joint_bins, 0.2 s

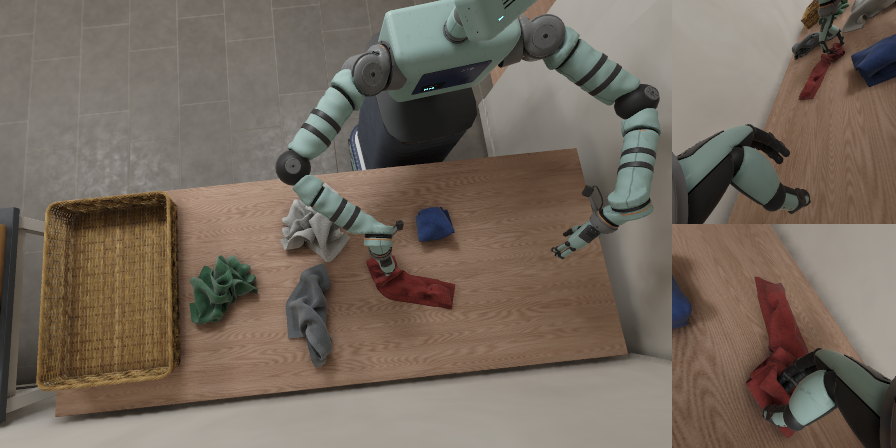R joints 66 69 -68 100 84 -68 61, 538 -264 30, -22 -4 -97, 96 17 -23, 27, tips 13 20 104, 18 59 105, 4 59 105. L joints 72 63 -52 83 114 -70 0, 608 226 151, 0 0 -100, -64 77 0, 46, tips 13 -10 105, 18 -69 106, 3 -69 106. Torso joints 212. Base. Camera 620 -420 1186, -19 3 -98, 22 98 -1

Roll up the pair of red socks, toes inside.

127 130 128 131 127 128 130 112 128 126 128 128 130 128 128 129 128 128 128 128 128 128 128 128 145 128 128 128 128 128 128 128 128 128 128 128 128 128
